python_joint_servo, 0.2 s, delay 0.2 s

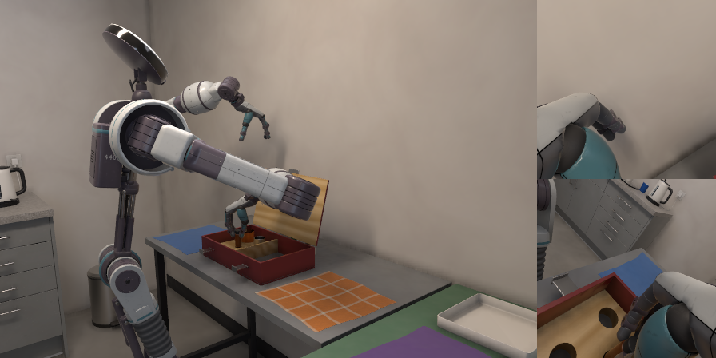R joints 71 38 -87 119 89 -59 -46, 397 44 937, 1 2 -100, -48 88 1, 16, tips 22 39 153, 31 74 154, 6 76 155. L joints 108 65 -80 122 70 -87 63, 607 276 1306, 0 0 -100, -99 -12 0, 119, tips 22 14 152, 30 -130 154, 6 -130 154. Torso joints 561. Base. Camera -338 -1608 1493, 47 87 -18, 88 -48 -3
right.servo_j([1.239, 0.670, -1.521, 2.076, 1.558, -1.025, -0.802])
right.gripper.move(0.016)
right.move_thumb(0.022, 0.039, 0.153)
right.move_index(0.031, 0.074, 0.154)
right.move_middle(0.006, 0.076, 0.155)
left.servo_j([1.888, 1.138, -1.398, 2.134, 1.221, -1.517, 1.097])
left.gripper.move(0.119)
left.move_thumb(0.022, 0.014, 0.152)
left.move_index(0.030, -0.130, 0.154)
left.move_middle(0.006, -0.130, 0.154)
torso.move(0.561)
base.move(0.000, 0.000, 0.000)

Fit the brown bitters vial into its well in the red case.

right.servo_j([1.234, 0.669, -1.523, 2.072, 1.553, -1.021, -0.807])
right.gripper.move(0.001)
right.move_thumb(0.023, 0.055, 0.148)
right.move_index(0.030, 0.065, 0.151)
right.move_middle(0.006, 0.068, 0.151)
